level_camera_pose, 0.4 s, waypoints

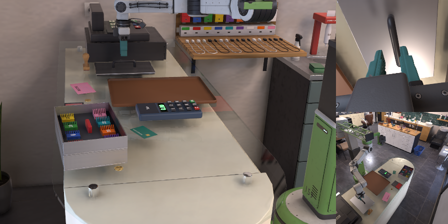R -188 576 2081, 0 100 -1, -17 1 99, 28. Base. Camera 1660, 1 38 92, 100 -3 0
R453644770500600499483501599028 B500500500

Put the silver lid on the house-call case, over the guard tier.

R453645772500600500481500598028
